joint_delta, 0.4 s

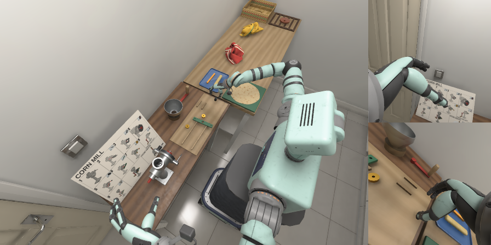R joints 39 91 -49 117 72 -51 68, 460 -355 92, 1 9 -100, 100 0 1, 48, tips 13 9 104, 18 70 105, 3 70 105. L joints -13 87 72 114 116 -80 99, 369 418 516, 61 -61 -50, -77 -60 -22, 81, tips 13 10 103, 18 -89 104, 3 -89 105. Torso joints 295. Base. Camera 244 391 982, 27 -43 -86, -85 -53 0

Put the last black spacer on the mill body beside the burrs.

R478497488483449497491500t500500500i500500500m500500500 B500500500
